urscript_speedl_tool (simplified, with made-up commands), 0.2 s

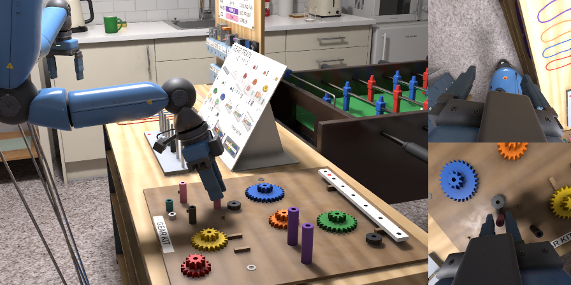R -6 474 1019, 34 94 -6, -17 0 -99, 25. L -516 370 1759, 0 100 0, 95 0 -32, 94. Base. Camera 524, -1 34 94, 100 3 0

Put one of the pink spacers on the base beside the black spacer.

right: speedl(in_tool([0.001, -0.001, -0.002, 0.00, 0.00, 0.00]), a=5)
right: rq_move(255)
left: speedl(in_tool([0.000, 0.000, 0.000, 0.00, 0.00, 0.00]), a=5)
left: rq_move(0)
set_base([0.000, 0.000, 0.00])
